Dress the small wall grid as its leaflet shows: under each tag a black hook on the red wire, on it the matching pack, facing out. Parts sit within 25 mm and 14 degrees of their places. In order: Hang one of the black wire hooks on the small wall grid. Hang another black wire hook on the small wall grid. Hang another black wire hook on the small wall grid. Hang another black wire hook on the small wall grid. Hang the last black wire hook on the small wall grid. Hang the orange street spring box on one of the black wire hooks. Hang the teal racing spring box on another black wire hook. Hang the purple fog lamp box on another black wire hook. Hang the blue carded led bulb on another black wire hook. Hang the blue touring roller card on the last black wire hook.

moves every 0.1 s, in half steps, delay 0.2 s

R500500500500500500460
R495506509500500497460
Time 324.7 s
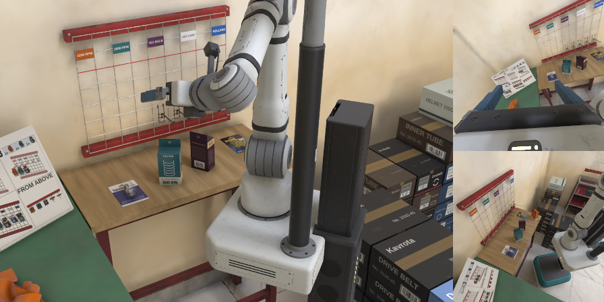C528 R470611527439539569579532552110e531570574

R487516521499500492460
R475532542500498484460
R464546561500498479460
R455560577498498472460
R449568591497498466460
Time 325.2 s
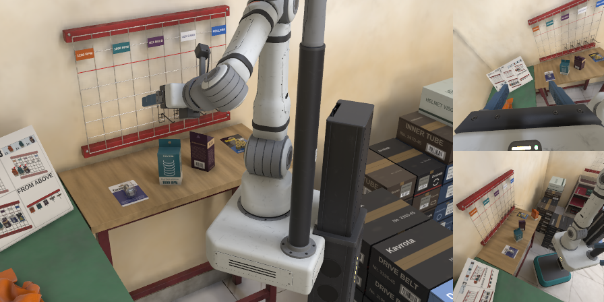C528 R466616533441544568581525553080e532570577

R448572598496500468462
R450572599495500469500
R453572602493498471500
R456570604491498474500
R459566607490498478500
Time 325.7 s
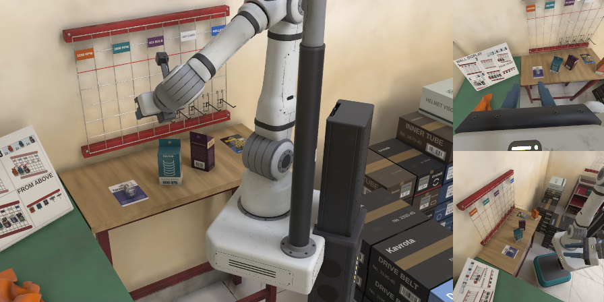C528 R452635558456560567585503553035e540571582

R460564608490498481500
R465564609489498482500
R468564612487498484500
R471562614489498488500
R473560614489498491500
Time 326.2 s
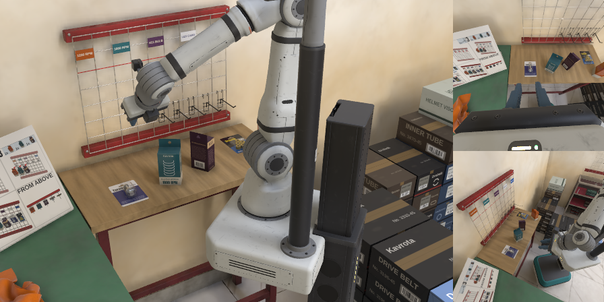C528 R441652586469574560583492554028e542571575

R479558617490498494500
R482556619490500497500
R487554620490500499500
R490554620492500501500
R494552621493500502500
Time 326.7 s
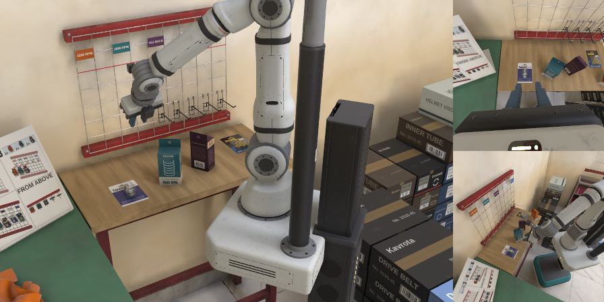C528 R435668617474582551582491556028e529570571

R498550625495500503500
R503548626496500507500
R508548626498500509500
R513548624499502507500
R517546625501502508500
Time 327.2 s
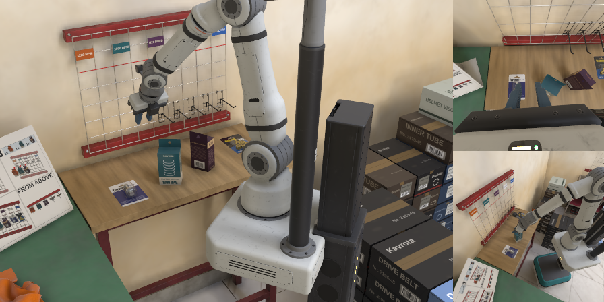C528 R434682650471584546582498557028e512572582

R521544626502502510500
R528542627505504510500
R531540627507506511500
R532538625508506512500
R532532614509504511500
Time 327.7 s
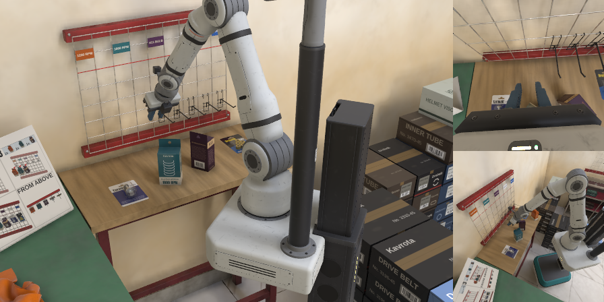C528 R439694682466581547584503555028e502580603

R529524596509504508500
R520516569508504506500
R512510547505504504500
R507506529503502503500
R504502517
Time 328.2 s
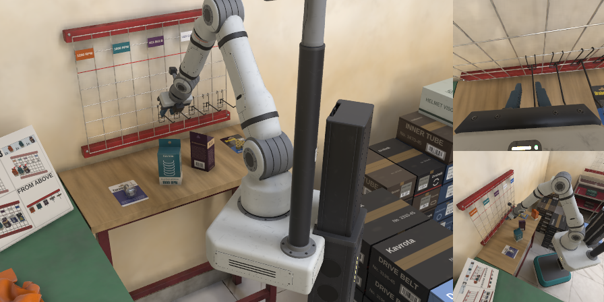C528 R446702706461575553585507552028e500589621

hold
R500500503
hold
hold
R500502500
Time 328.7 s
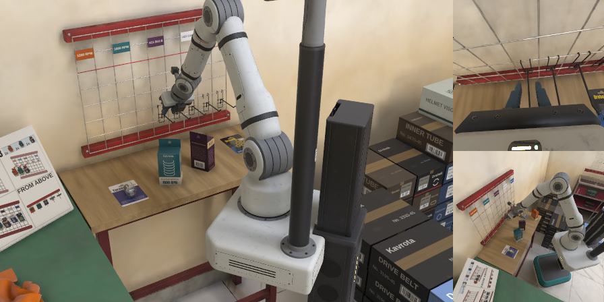C528 R446703709461574554585507551028e500590624

R494518508
R487534515
R482544518
R483542517
R491526511
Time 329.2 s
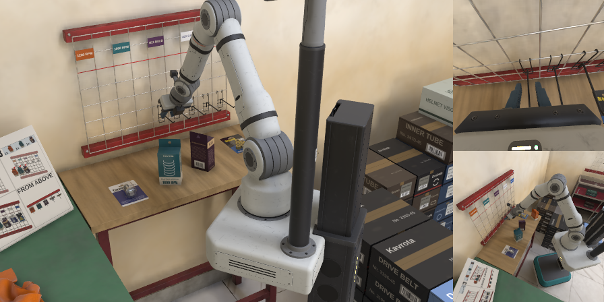C528 R445708712461574554585507551028e498593626

hold
hold
R501498498502502501472
hold
R500500500501500498500
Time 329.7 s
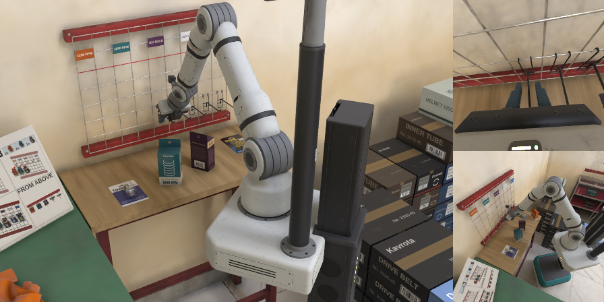C528 R443712713461574554585507551028e496598630

hold
hold
hold
hold
hold
